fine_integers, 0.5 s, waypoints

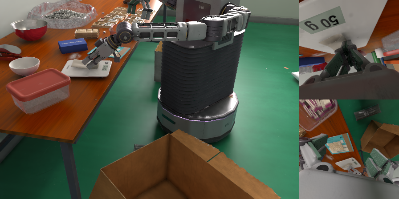R 505 -60 917, 30 0 -95, 0 100 0, 112. L 872 40 788, 57 -49 -65, 65 76 0, 0. Camera 1419 1136 1359, -54 -64 -54, -77 64 1
50490,-6046,91721,-20,28356,7,11191,87190,4033,78835,7972,21677,-3703,0

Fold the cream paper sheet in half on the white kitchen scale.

50512,-6066,91708,-21,28357,16,11194,85820,4369,81152,7971,21678,-3697,42
